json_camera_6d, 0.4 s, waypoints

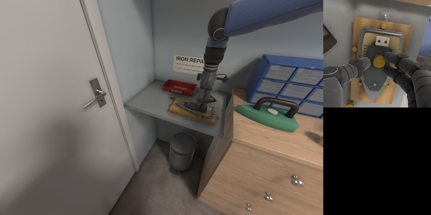R 219 -29 631, 1 79 61, -37 57 -74, 27, tips 0 -25 177, 15 24 178, -15 24 178. Base. Camera 1301, 0 -79 -62
{"arm": {"position": [0.219, -0.029, 0.631], "rotation": [0.931, 0.218, -0.293, -0.365, 0.571, -0.735], "gripper": 0.027, "thumb": [0.000, -0.025, 0.177], "index": [0.015, 0.024, 0.178], "middle": [-0.015, 0.024, 0.178]}, "base": [0.000, 0.000, 0.000]}

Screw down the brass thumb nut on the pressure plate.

{"arm": {"position": [0.216, -0.029, 0.631], "rotation": [0.914, -0.249, 0.321, 0.407, 0.558, -0.723], "gripper": 0.026, "thumb": [0.000, -0.025, 0.177], "index": [0.015, 0.024, 0.178], "middle": [-0.015, 0.024, 0.178]}, "base": [0.000, 0.000, 0.000]}
